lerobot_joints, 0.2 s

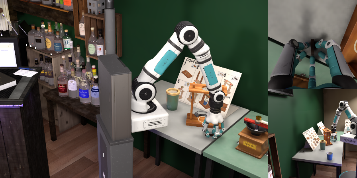R joints 9 29 127 0 24 -17, 463 -62 15, 0 0 -100, 99 14 0, 39, tips 0 -28 146, 27 -9 146, 16 22 146, -16 22 146, -26 -9 146. Torso joints 644. Base. Camera -513 -1512 1110, 29 85 -43, 95 -32 1
{"j1.pos": 8.8, "j2.pos": 29.3, "j3.pos": 126.7, "j4.pos": 0.0, "j5.pos": 23.8, "j6.pos": -17.2, "grip.pos": 25, "thumb_x.pos": 0.0, "thumb_y.pos": -27.8, "thumb_z.pos": 146.4, "index_x.pos": 26.6, "index_y.pos": -8.9, "index_z.pos": 146.2, "middle_x.pos": 16.4, "middle_y.pos": 22.3, "middle_z.pos": 146.5, "ring_x.pos": -16.3, "ring_y.pos": 22.0, "ring_z.pos": 146.5, "little_x.pos": -26.0, "little_y.pos": -8.5, "little_z.pos": 146.3, "t1.pos": 644.2, "forward.pos": 0.0, "left.pos": 0.0, "turn_left.pos": 0.0}

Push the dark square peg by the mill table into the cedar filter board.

{"j1.pos": 8.8, "j2.pos": 29.5, "j3.pos": 126.7, "j4.pos": -0.1, "j5.pos": 23.8, "j6.pos": -17.0, "grip.pos": 19, "thumb_x.pos": 0.0, "thumb_y.pos": -23.1, "thumb_z.pos": 146.4, "index_x.pos": 22.9, "index_y.pos": -8.0, "index_z.pos": 146.2, "middle_x.pos": 13.6, "middle_y.pos": 18.5, "middle_z.pos": 146.5, "ring_x.pos": -13.4, "ring_y.pos": 18.2, "ring_z.pos": 146.5, "little_x.pos": -22.3, "little_y.pos": -7.6, "little_z.pos": 146.3, "t1.pos": 644.0, "forward.pos": 0.2, "left.pos": 0.0, "turn_left.pos": 0.0}
